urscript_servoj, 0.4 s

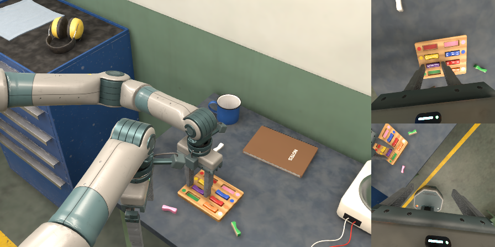R joints 104 15 -93 91 -77 91 -105, 603 -2 1071, 0 0 -100, 0 -100 0, 128. L joints 69 33 -64 77 69 -100 95, 710 263 881, 0 0 -100, 83 -55 0, 55. Torso joints 705. Camera 768 -564 1889, -8 74 -67, 99 10 -1
servoj([1.8127, 0.2646, -1.6154, 1.5808, -1.3407, 1.5880, -1.8284]) # right
rq_move(0) # right
servoj([1.2018, 0.5716, -1.1083, 1.3489, 1.2098, -1.7394, 1.6597]) # left
rq_move(146) # left
set_torso([0.705])

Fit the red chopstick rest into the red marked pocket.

servoj([1.8123, 0.2647, -1.6155, 1.5799, -1.3408, 1.5880, -1.8295]) # right
servoj([1.2642, 0.4668, -1.1141, 1.1738, 1.1933, -1.7423, 1.5968]) # left
